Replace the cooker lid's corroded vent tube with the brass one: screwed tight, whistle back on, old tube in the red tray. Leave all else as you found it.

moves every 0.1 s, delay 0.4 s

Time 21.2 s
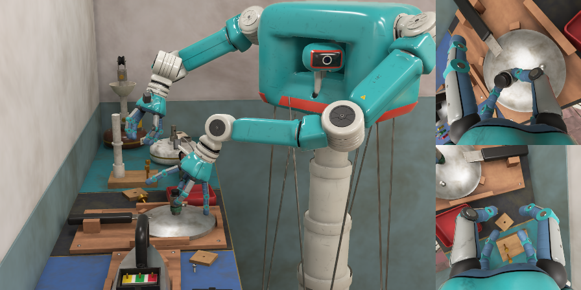C517 R444606621465589470440503580052t500467623i532500623m500532623r468500623e460573708 L472635577448585495491500600022t500516623i582500619m500481623r417500618e570584561

L501486500
L501483499
L502478495r503500501
R503501497500500499500t500502500i496500499m500496499r504500499 L506477485
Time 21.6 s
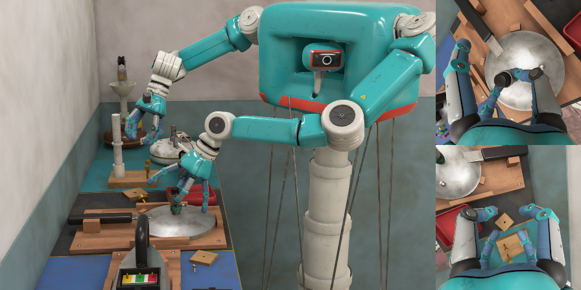C517 R444606621465589470440503580052t500467623i532500623m500532623r468500623e460573708 L472633577448585495491500600022t500516623i577500621m500481623r421500620e570583560

R507503490501501497500t500511497i484500495m500484495r516500495 L510479471
R513505480503502495500t500504500i494500499m500494499r506500499 L514486460e516497475
R519507469505504493500t500512496i483500494m500483494r517500494 L515492455e519499476
R524508463506505491500t500496502i507500503m500507503r493500503 L516497454
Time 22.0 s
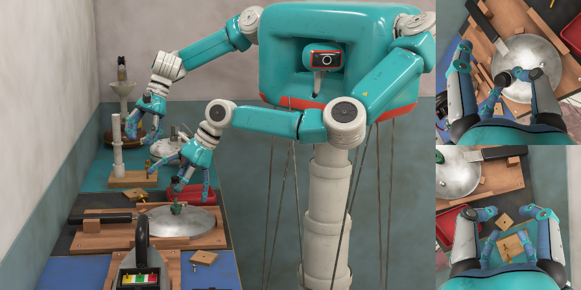C517 R444606621465589470440503580052t500467623i532500623m500532623r468500623e460573708 L473624575448585495491500600022t500516623i575500622m500481623r424500621e570581557

R526508459507505489500 L516497454
R527509459507506489500 L515498456
R527511459507506490500i506500501m500506501r494500501 L514498459
R526514459507506490500t500499500e517497448 L512498466
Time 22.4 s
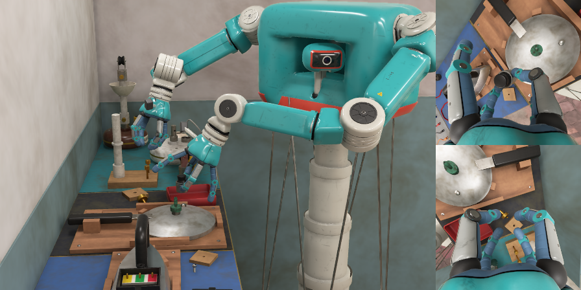C517 R451609611472593477444504583030t500476621i520500620m500520620r480500620e460575697 L479619558448585495491500600022t500516623i575500622m500481623r425500622e576579547

R525517460507506490500e519494450 L509499476
R523521465507505491500 L505500487
R519527472506504493500
R513527481504503495500 L501499501499500500500
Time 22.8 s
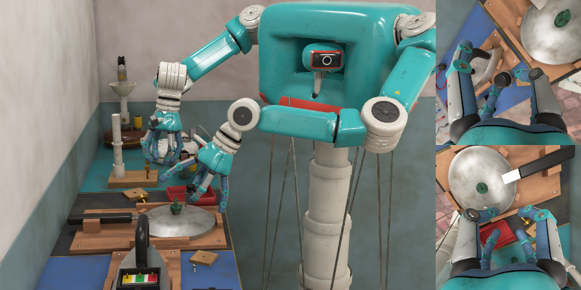C517 R462613593487599489452503588046t500470623i530500623m500530623r470500623e465577672 L485618539448585495491500600022t500516623i575500622m500481623r425500622e584577538

R507523491
R502515498
R500507501
hold
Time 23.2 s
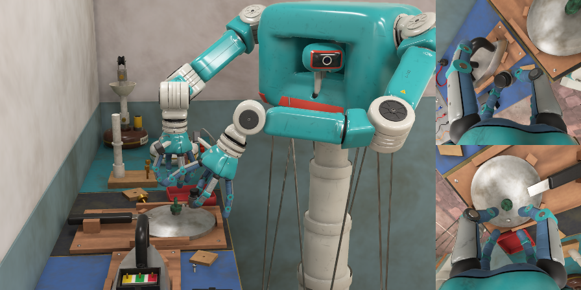C517 R472623579499600500459500591047t500470623i530500623m500530623r470500623e474576652 L487618534448585496491500600022t500516623i575500622m500481623r425500622e587576535

R500501501
hold
hold
hold
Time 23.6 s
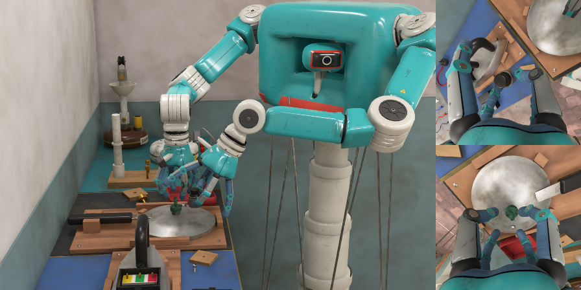C517 R472628577500600500459500591047t500470623i530500623m500530623r470500623e478577649 L487617534448585495491500600022t500516623i575500622m500481623r425500622e587576535

hold
hold
R498507503500503500500
R497515504500505500500t500504500i496500500m500496500r504500500
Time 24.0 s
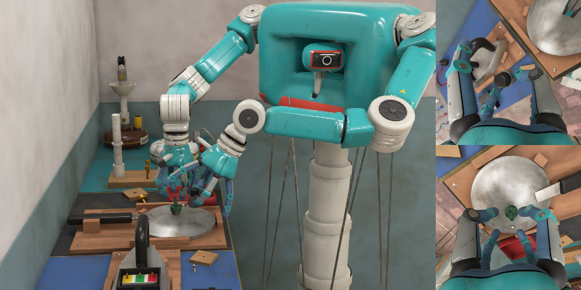C517 R472629577500600500460500591047t500470623i530500623m500530623r470500623e478577649 L487617534448585495491500600022t500516623i575500622m500481623r425500622e587576535

R497520504499506500500t500505500i495500500m500495500r505500500
R498520502499507501500t500505500m500495500 L501500501
R499517502500506501500t500505500i495500500m500495500r505500500
R501513501500504500500t500505500i495500500m500495500r505500500
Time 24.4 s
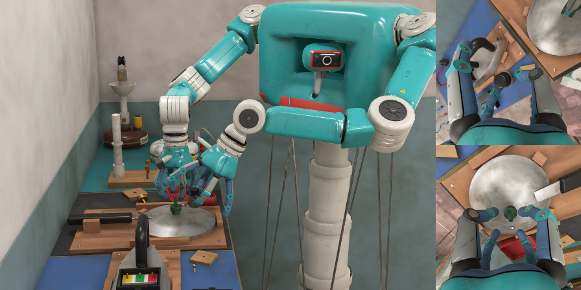C517 R471631578500600501462500593047t500470623i530500623m500530623r470500623e478577650 L487617534448585495491500600022t500516623i575500622m500481623r425500622e587576535

R501508500t500505500i495500500m500495500r505500500
R501503500500501500500t500505500i495500500m500495500r505500500
Rt500505500i495500500m500495500r505500500
Rt500499500i495500500m500495500r505500500
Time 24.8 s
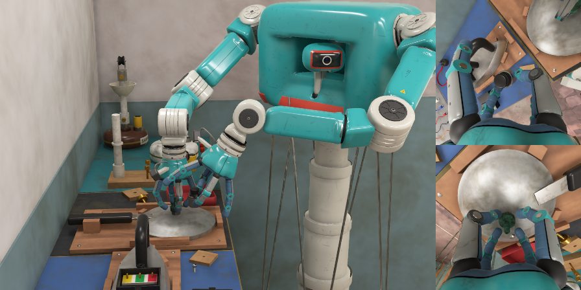C517 R471638579500600500471500596035t500476623i525500623m500525623r475500623e480580650 L487617534448585495491500600022t500516623i575500622m500481623r425500622e587576535

Rt500498500i495500500m500495500r505500500
Rt500503499i498500499m500498499r502500499
R500501501500498500500t500516493i481500490m500481490r519500490
R500501501500486500500t500527484i466500475m500466475r534500475 Lt500487494m500520489
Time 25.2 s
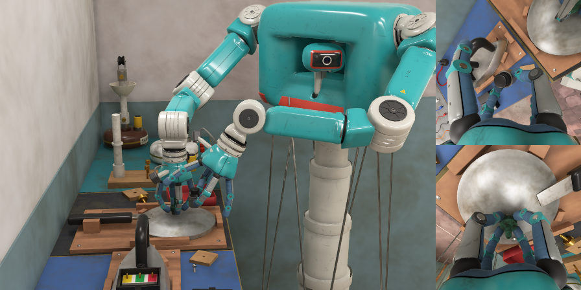C517 R471639578500600500472500596025t500481624i520500623m500520623r480500623e481581650 L487617534448585495491500600022t500516623i575500622m500481623r425500622e587576535

R500500500500472500500t500532476i459500462m500459462r541500462
R500500500500460500500i460500464m500460464r540500464
R500500500499451500500e491490500
R500500500499447500500t500530478i461500466
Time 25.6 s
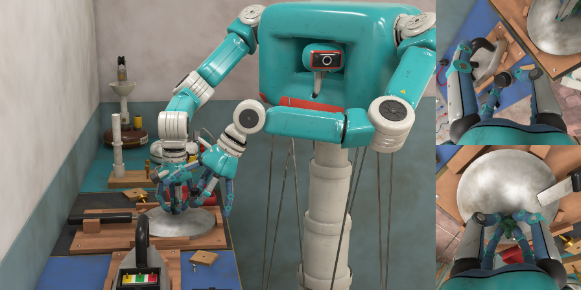C517 R471640578500600500468500595022t500482623i518500623m500517623r482500623e480581650 L487617534448585495491500600022t500516623i575500622m500481623r425500622e587576535

R500500501500446500500
R500500501500447500500
R500500501500447500500
R500500501500447500500
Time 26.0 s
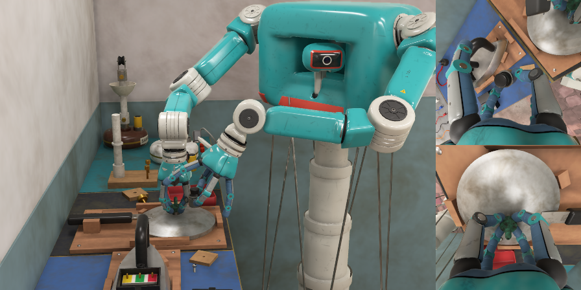C517 R471640578500600500419500558020t500483622i517500622m500517622r483500622e478578650 L487617534448585495491500600022t500517623i575500622m500482623r425500622e587576535

R500500501500447500500
R500500500500447500500
R500500500500447500500e495490497
R500500501500447500500
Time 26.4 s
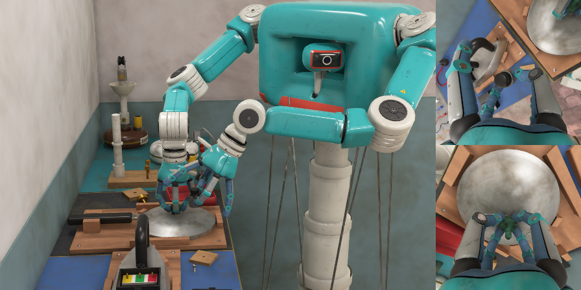C517 R471640578500600500402500482020t500483622i517500622m500517622r483500622e476576650 L487617534448585495491500600022t500517623i575500622m500482623r425500622e587576535

R500499501500447500500
R500499501501447500500
R500500501500448500500
R500500501500448500500
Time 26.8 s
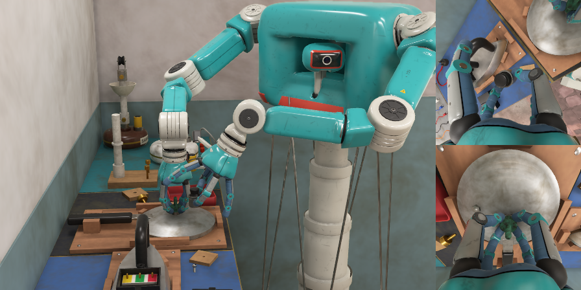C517 R471640578500600500444500417020t500483622i517500622m500517622r483500622e474573649 L487617534448585495491500600022t500517623i575500622m500482623r425500622e587576535

R500499501500447500500
R500499501500447500500e496491498
R500500501500447500500
R500500501500447500500
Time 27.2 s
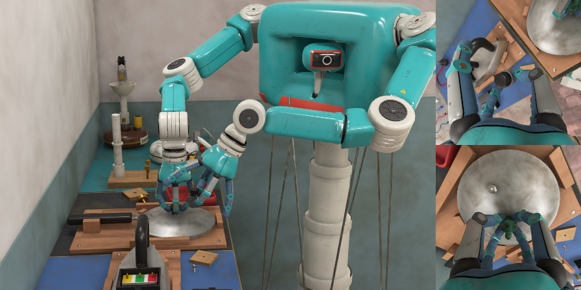C517 R471640578500600499519499402020t500483622i517500622m500517622r483500622e473570649 L487617534448585495491500600022t500517623i575500622m500482623r425500622e587576535

R500499501500447500500t500530477i461501465r539501465
R500499501500447501500i461501465r539501465
R500500501500447501500i461501466r539501465
R500500501501447500500i461501466r539501465
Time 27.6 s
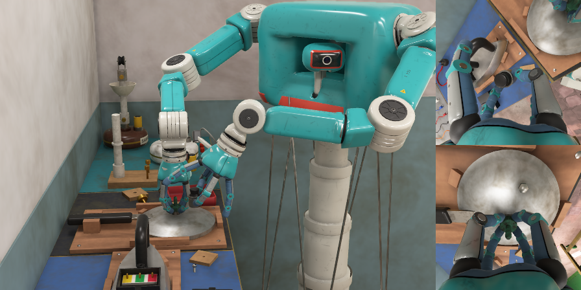C517 R471640578500600500583499445020t500483622i517500622m500517622r483500622e472567648 L487617534448585495491500600022t500517623i575500622m500482623r425500622e587576535

R500499501501447500500i461501466r539501465
R500499501500447500500i461501466r539501465e497492498
R500499501500448500500t500524484i468501476m500467475r533501476
R500499501500455500500t500509496i487501494m500487494r513501494
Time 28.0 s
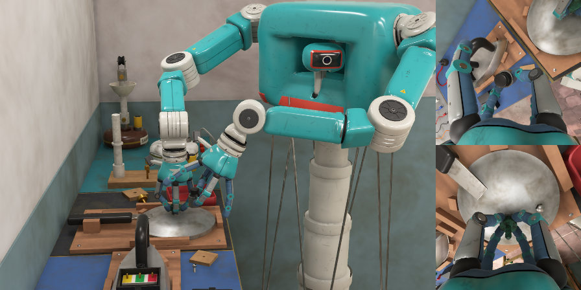C517 R471640578500600500598500521020t500483622i517500622m500517622r483500622e471566648 L487617534448585495491500600022t500517623i575500622m500482623r425500622e587576535

R499500501500465500500t500499500i501500500m500501500r499500500
R499500501500479501500t500498500i502500500m500502500r498500500
R500500501500494501500t500497500i503500500m500503500r498500500
R500500501500511500500t500497499i504500499m500503499r497500499
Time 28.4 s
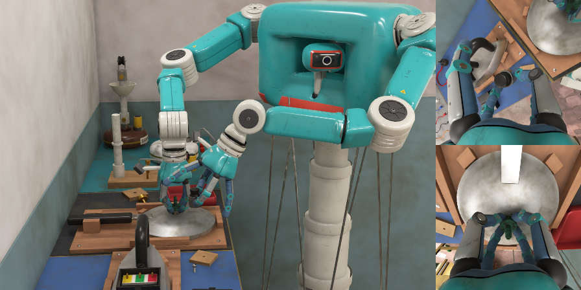C517 R471640578500600500555500583020t500483622i517500622m500517622r483500622e471564647 L487617534448585495491500600022t500517623i575500622m500482623r425500622e587576535

R500500501500526500500t500496500i505500500m500505500r496500500
R501500501499540500500r496500499
R502500500499548500500i503500501r496500500
R501500500500550500500t500498501r498500501e501500499
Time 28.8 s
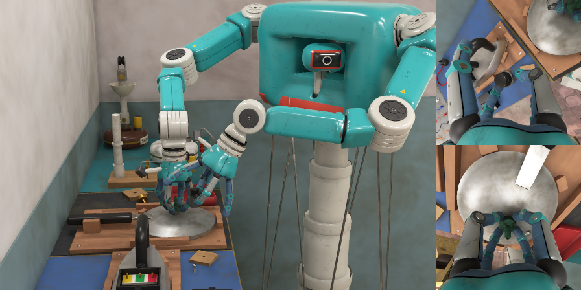C517 R471639578500600500535500594027t500480623i519500623m500520623r479500623e471563647 L487617534448585495491500600022t500517623i575500622m500482623r425500622e587576535

R501500500500551500500r500500501
R501500500500552500500
R502501501500552500500
R501501501500552500500
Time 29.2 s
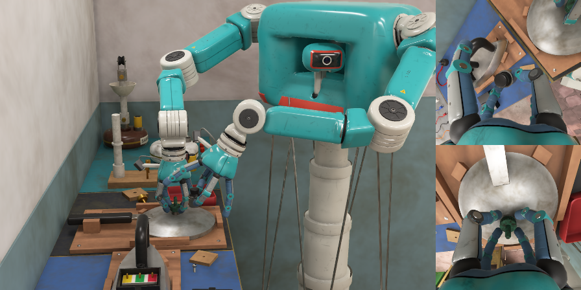C517 R471639578500600500583500556034t500476623i524500623m500524623r475500623e471565648 L487617534448585495491500600022t500517623i575500622m500482623r425500622e587576535

R501500500500552500500
R501501501500551500500e500502500
R501501501500551501500
R500500501500551501500
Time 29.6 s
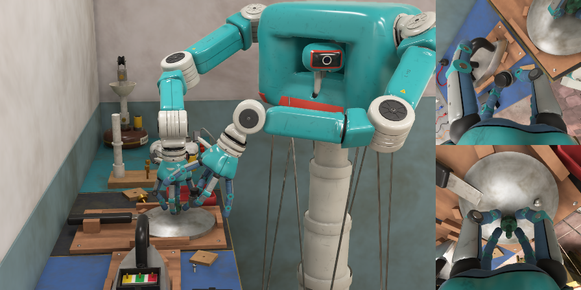C517 R471639578500600500598500482036t500475623i524500623m500524623r475500623e471566648 L487617534448585495491500600022t500517623i575500622m500482623r425500622e587576535

R501501501500552500500
R501500500500552500500
R501500500500552500500 Lt500486493m500519490
R501501501500552500500
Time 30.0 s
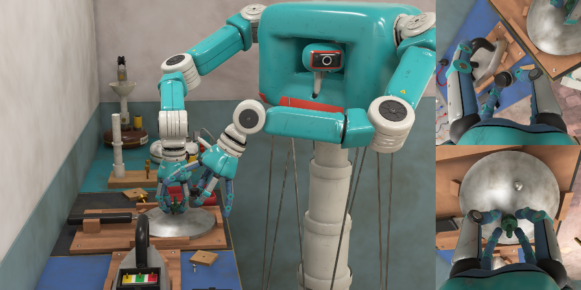C517 R471639578500600500558500419036t500475623i524500623m500524623r475500623e472567648 L487617534448585495491500600022t500517623i575500622m500482623r425500622e587576535

R501501501499551501500e500503502
R501501501500551501500
R500500501500552500500
R501501501500552500500
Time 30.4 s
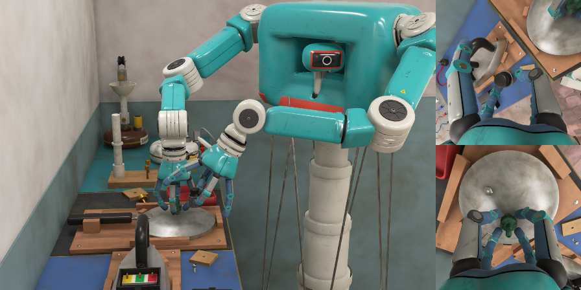C517 R471639578500600500484500401036t500475623i524500623m500524623r475500623e473570649 L487617534448585495491500600022t500517623i575500622m500482623r425500622e587576535

R501501500500551501500
R501501501500552500500
R501500501499552500500
R501500500500551501500e503503501
